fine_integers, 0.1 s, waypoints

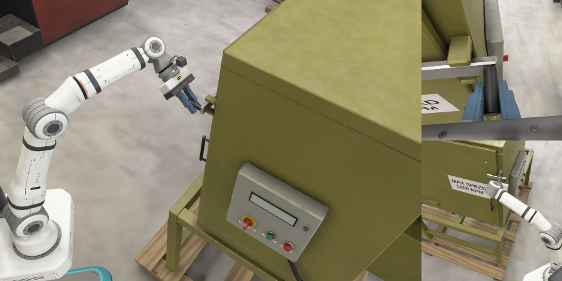R 629 120 1488, 55 -55 -63, -71 -71 0, 17. Camera 413 -728 2291, 22 64 -73, 97 -21 11
62935,12023,148843,23781,-9897,11339,1724

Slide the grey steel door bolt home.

63135,11980,148842,23700,-9982,11365,3505
